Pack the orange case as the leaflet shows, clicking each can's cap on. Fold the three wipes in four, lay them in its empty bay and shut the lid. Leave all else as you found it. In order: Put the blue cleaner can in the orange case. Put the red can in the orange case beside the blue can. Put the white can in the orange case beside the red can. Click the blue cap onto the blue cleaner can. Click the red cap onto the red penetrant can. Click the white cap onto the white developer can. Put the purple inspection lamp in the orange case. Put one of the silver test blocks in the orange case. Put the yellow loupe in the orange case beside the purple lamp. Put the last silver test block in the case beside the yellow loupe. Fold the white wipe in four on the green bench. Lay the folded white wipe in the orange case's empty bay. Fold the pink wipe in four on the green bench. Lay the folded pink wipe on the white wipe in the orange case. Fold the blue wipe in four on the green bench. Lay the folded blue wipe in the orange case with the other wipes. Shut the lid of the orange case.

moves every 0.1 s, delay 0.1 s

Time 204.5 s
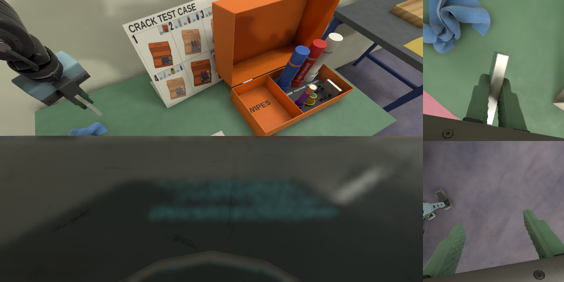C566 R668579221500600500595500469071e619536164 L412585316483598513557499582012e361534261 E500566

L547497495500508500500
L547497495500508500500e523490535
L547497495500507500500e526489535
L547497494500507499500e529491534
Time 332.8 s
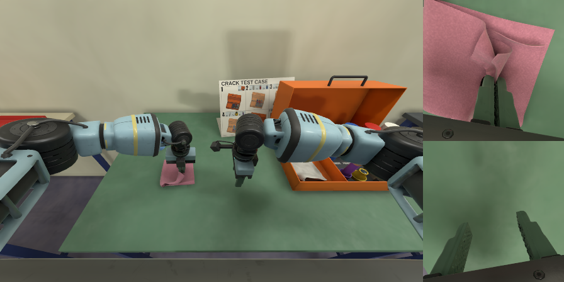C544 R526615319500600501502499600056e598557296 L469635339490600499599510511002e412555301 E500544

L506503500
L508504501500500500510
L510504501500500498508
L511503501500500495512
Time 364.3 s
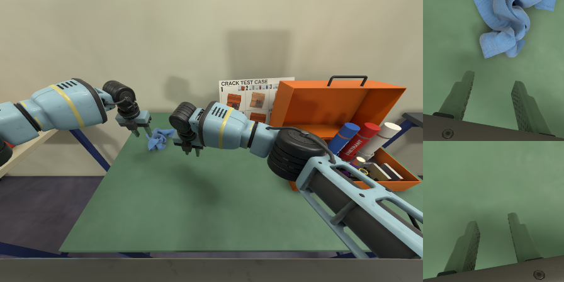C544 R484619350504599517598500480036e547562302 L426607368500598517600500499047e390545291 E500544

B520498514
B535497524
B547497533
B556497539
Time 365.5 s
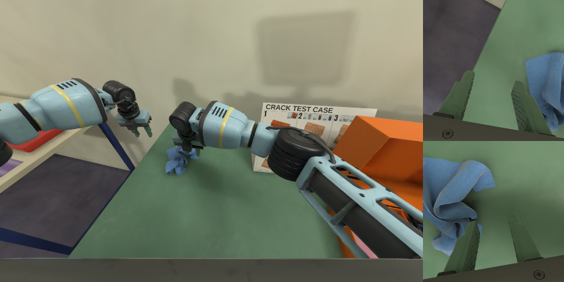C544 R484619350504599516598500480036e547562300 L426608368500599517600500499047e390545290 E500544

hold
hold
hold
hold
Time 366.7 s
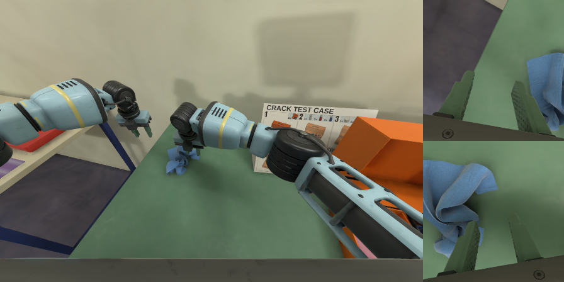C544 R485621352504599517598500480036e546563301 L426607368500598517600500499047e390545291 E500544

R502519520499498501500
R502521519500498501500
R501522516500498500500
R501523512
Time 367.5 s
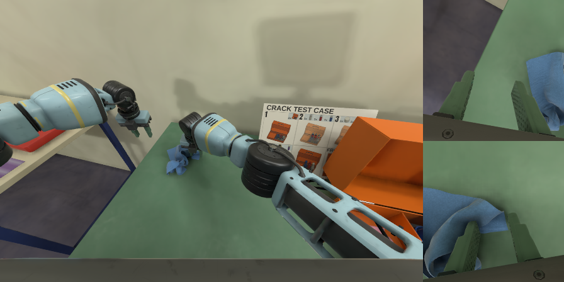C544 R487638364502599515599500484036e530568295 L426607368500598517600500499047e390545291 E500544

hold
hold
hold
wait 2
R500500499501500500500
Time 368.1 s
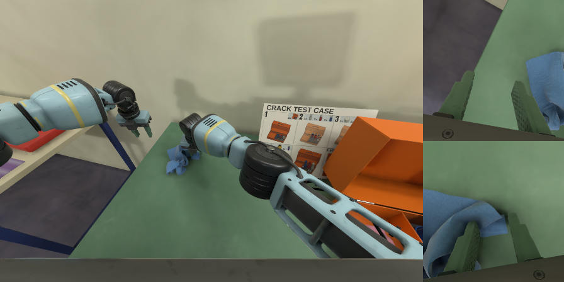C544 R487638364502599515599500484036e529568295 L426607368500598517600500499047e390545291 E500544

R500500497502500500500
R500501495503500500500
R500501494504500500500
R500502495504500500500
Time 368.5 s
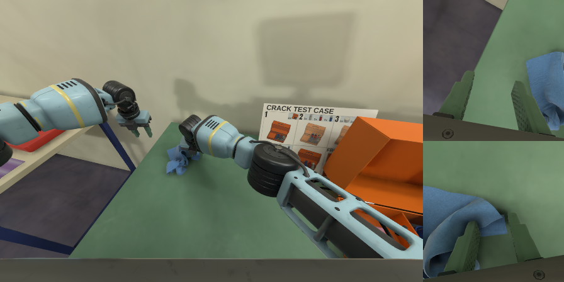C544 R486638362502598520599501484036e537570297 L426607368500598517600500499047e390545291 E500544

R500502498
R500502501501500500500
R500502502
R500502502
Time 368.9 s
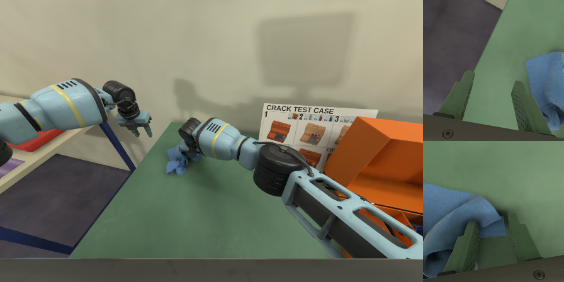C544 R487639362503597522599501484036e539571297 L426607368500598517600500499047e390545291 E500544

hold
R500500500
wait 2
R500501500
R500502500
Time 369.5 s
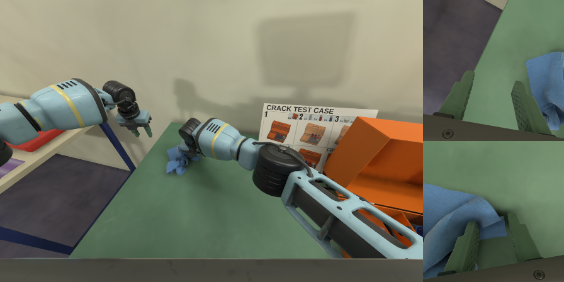C544 R487639362503597522599501484036e538571297 L426607368500598517600500499047e390545291 E500544

R500503500
R500503500
hold
hold
R500502496
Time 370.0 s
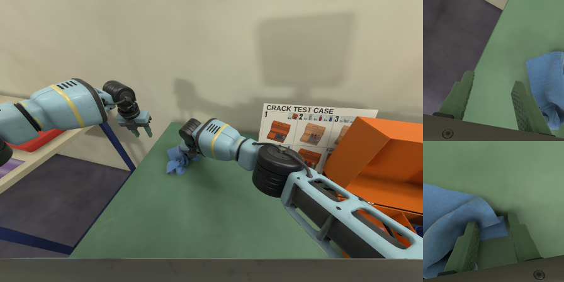C544 R487640363502597523599501485036e538571297 L426607368500598517600500499047e390545291 E500544

R499502493
R499502491
R499502490
R499502490e507499502
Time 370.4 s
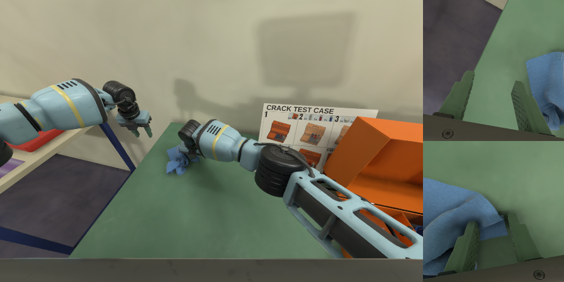C544 R486640360503597523599501485036e540572297 L426608368500598517600500499047e390545291 E500544

R499502491
R500502494
R500502497
hold
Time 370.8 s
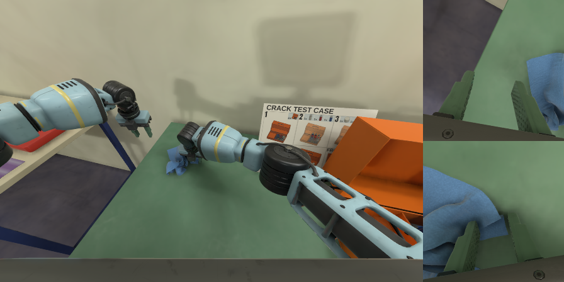C544 R486640357503597523599501485036e543572298 L426608368500598517600500499047e390545291 E500544

hold
R500498499
R501494500
hold
hold
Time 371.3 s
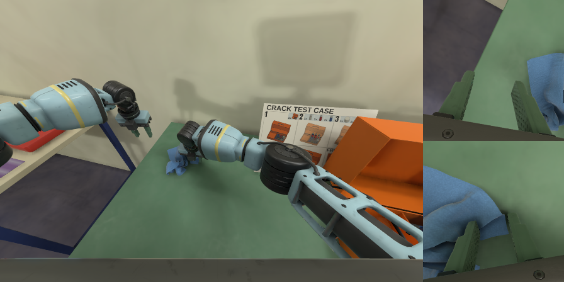C544 R486638357503597522599501484036e543571299 L426607368500598517600500499047e390545291 E500544

hold
hold
R500500499498500501497
R500499498496500501496
R500499497494500501500
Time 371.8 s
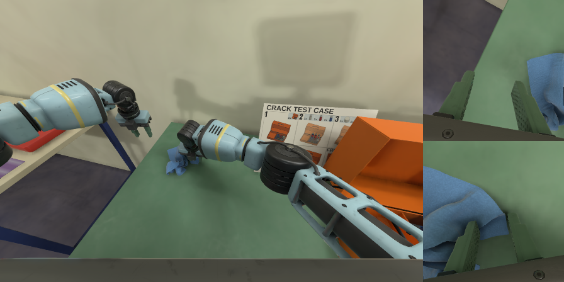C544 R486638357502598520599501484032e543571298 L426607368500598517600500499047e390545291 E500544

R500500496493500501500
R500500495492500501500
R500500496492500501496
R500500496494500500500
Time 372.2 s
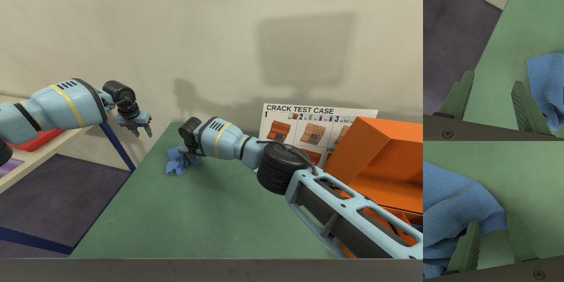C544 R486638355500600510599502484028e540570298 L426607368500598517600500499047e390545291 E500544

R500502496495500500500
R500503498
R500504500
hold
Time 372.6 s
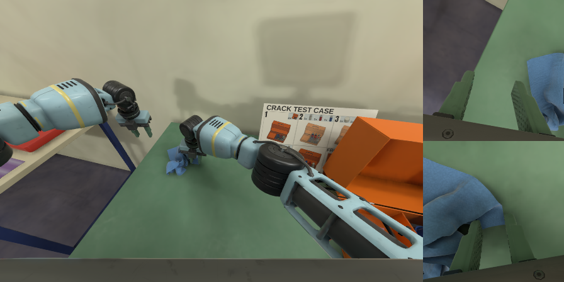C544 R486639354500600504599501484028e537570297 L426607368500598517600500499047e390545291 E500544

hold
hold
R500501500
R500503500
R500504500
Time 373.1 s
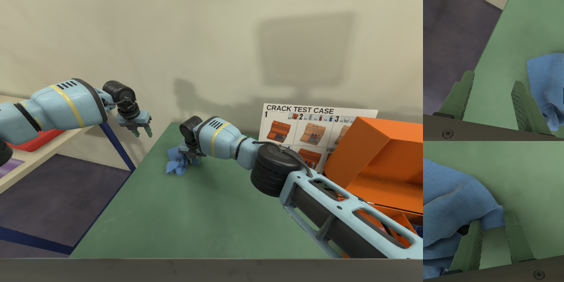C544 R486639354500600504599501484028e537571297 L426607368500598517600500499047e390545291 E500544

R500504500
hold
hold
hold
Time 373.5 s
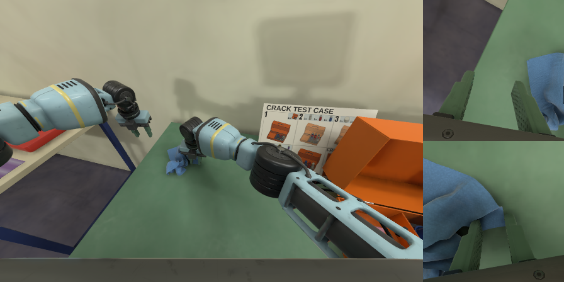C544 R486640354500600504599501484028e537571297 L426608368500598517600500499047e390545291 E500544

hold
R499502500499500501496
R499502500499500501492
R498502500
R498502501500500500490
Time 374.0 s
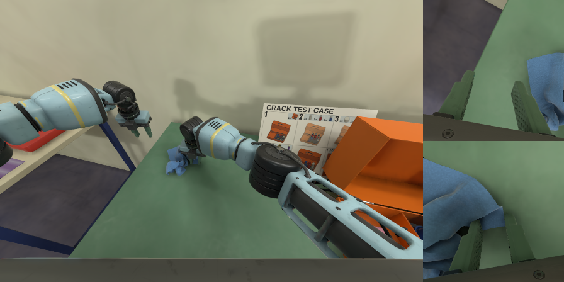C544 R486640354499600503599501484028e536571296 L426608368500598517600500499047e390545291 E500544

R497502501
R497502500501500500494
R498502500
R499502500500500500497
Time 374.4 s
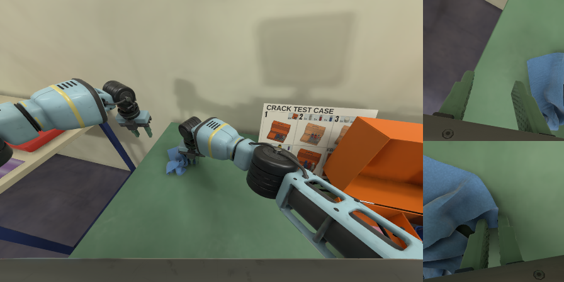C544 R485640355500600504599501484013e535571296 L426608368500598517600500499047e390545291 E500544

R498502500
R497502500500500500497
R497502501
R497502501500500501495
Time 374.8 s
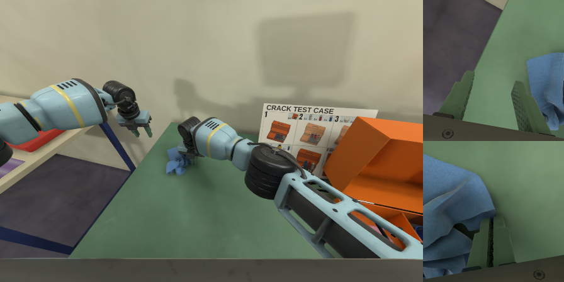C544 R484640355500600504599501484003e533570295 L426607368500598517600500499047e390545291 E500544

hold
R499502500
R499502500
hold
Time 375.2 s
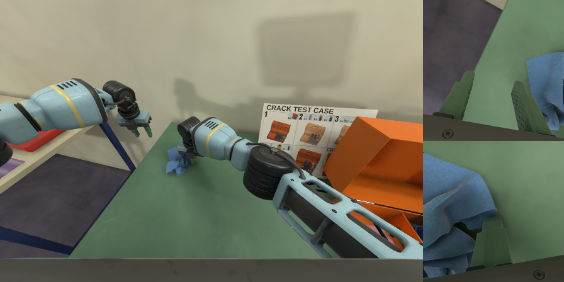C544 R483640355499600504599502484000e532570295 L426607368500598517600500499047e390545291 E500544

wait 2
R500501500
R499500499499500500500
hold
R500500500
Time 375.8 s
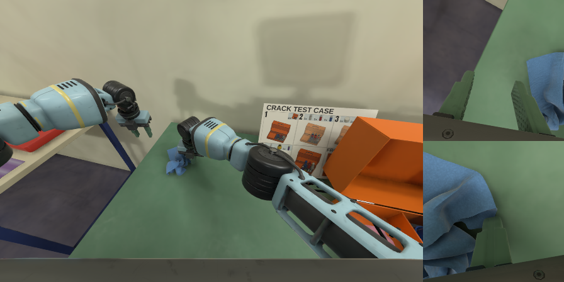C544 R483640354499600503599501484000e531570295 L426608368500598517600500499047e390545291 E500544

hold
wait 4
R500501500
R500502500
hold
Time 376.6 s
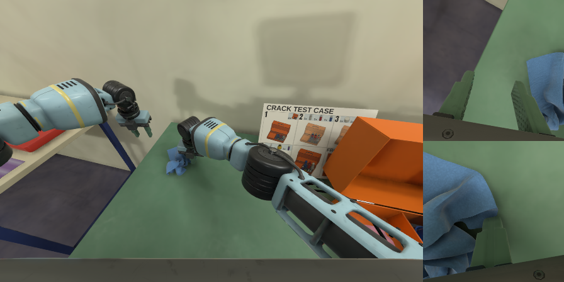C544 R483640355499600503599501484000e531570295 L426607368500598517600500499047e390545291 E500544

hold
hold
R504502497
R508502494
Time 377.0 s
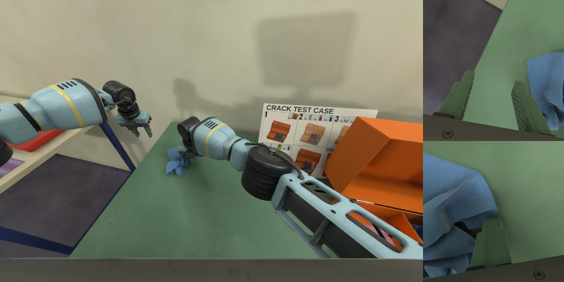C544 R483640355499600503599502484000e531570295 L426608368500598517600500499047e390545291 E500544

R512502493
R512502493
R512502493
R511502492
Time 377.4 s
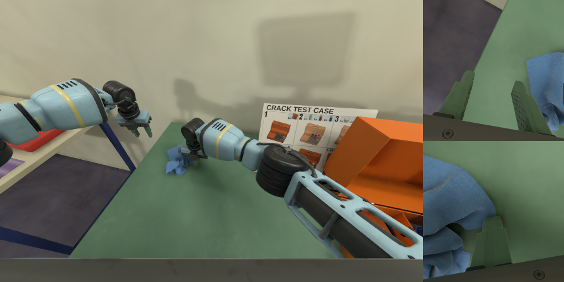C544 R487640352499600503599502484000e541572298 L426608368500598517600500499047e390545291 E500544

R511502492e520501504
R512502492
R512502493
R511502493
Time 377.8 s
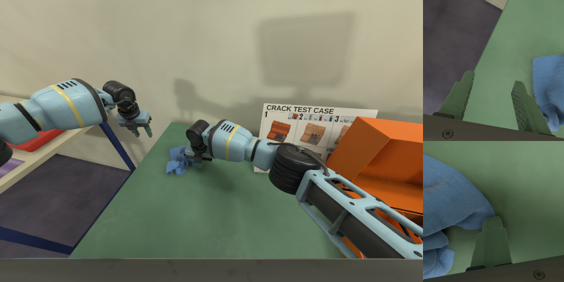C544 R492640348499600503599502484000e550573299 L426607368500598517600500499047e390545291 E500544

R511502492
R511502492
R508502495
hold
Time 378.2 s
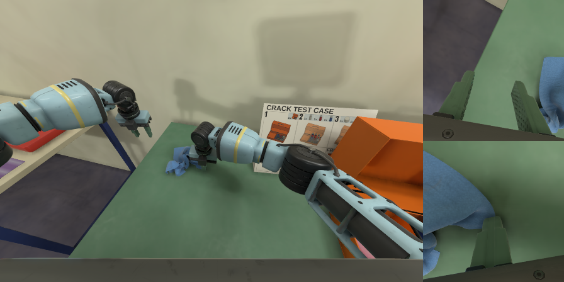C544 R496640345499600503599502484000e557575300 L426607368500598517600500499047e390545291 E500544

hold
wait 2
R500499500
R500496500500500499510
R499492500500500500506
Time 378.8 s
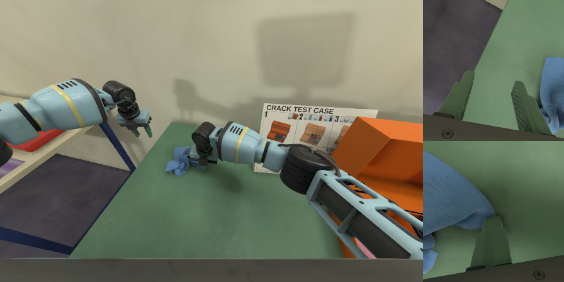C544 R497640345499600502599501484000e558574300 L426608368500598517600500499047e390545291 E500544

R498489500500500500522
R496490500499503499500
R492493500498507499535
R492495500498507500500
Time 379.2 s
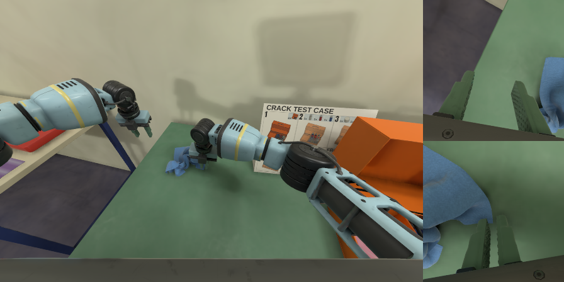C544 R496636345500600502598500482017e557573300 L426607368500598517600500499047e390545291 E500544

R495497500498505500500
R498498500
hold
hold
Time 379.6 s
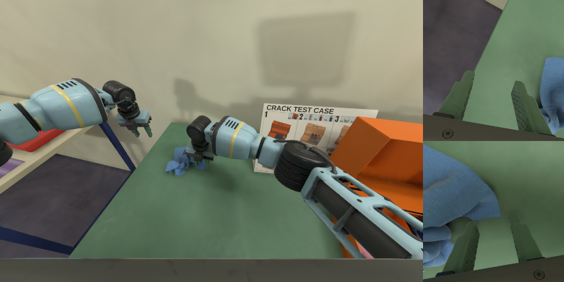C544 R493635345500600499597500475038e554572300 L426607368500598517600500499047e390545291 E500544

hold
R499505504501501500500
R498509507501502500500
R497510506
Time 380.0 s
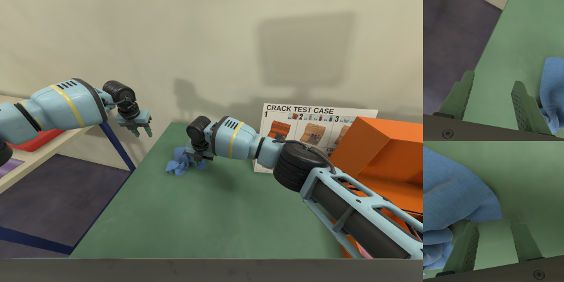C544 R493637347500600500596500473038e552573300 L426607368500598517600500499047e390545291 E500544

R497509504500501500500
R499507502
hold
hold
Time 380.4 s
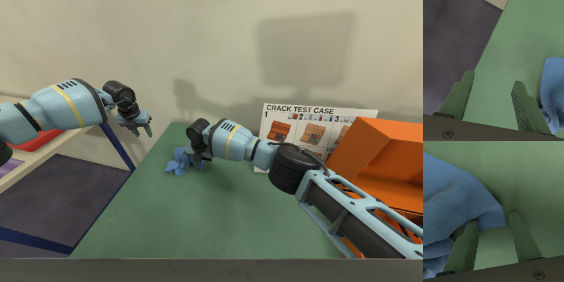C544 R492639348500600500596500472038e550573299 L426607368500598517600500499047e390545291 E500544

hold
R500502500
R500503500
R499504500
R499504500
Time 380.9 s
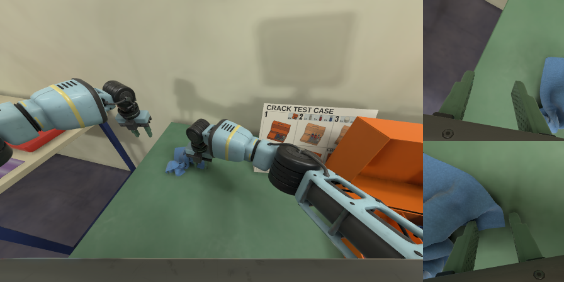C544 R492640348500600500596500472038e550574299 L426607368500598517600500499047e390545291 E500544

R500503500
hold
hold
R500502501500500500495
